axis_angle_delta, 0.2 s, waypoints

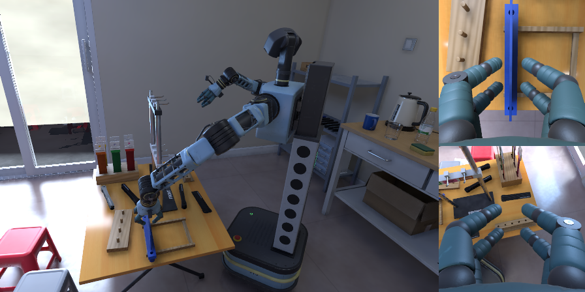R 496 -66 924, 60 39 -70, 54 -84 0, 23, tips 18 -20 131, 19 20 131, -19 19 131, -19 -19 131. L 385 553 598, 30 -30 -90, -70 -71 0, 23, tips 19 20 131, 19 -20 131, -19 -20 131, -19 20 131. Base. Camera -190 1219 1303, 36 -84 -40, -90 -42 6

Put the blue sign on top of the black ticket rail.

right position: 0.0 0.0 0.0; gripper: 2.4; index: 0.0 0.0 0.0; middle: 0.0 0.0 0.0; ring: 0.0 0.1 -0.1
left position: 0.9 -0.7 -2.7; rotation: 0.68 0.34 -0.64 0.6; gripper: 2.3; thumb: 0.0 0.0 0.0; index: 0.0 0.0 0.0; middle: 0.0 0.0 0.0; ring: 0.0 0.0 0.0
base: 0.0 0.0 0.0
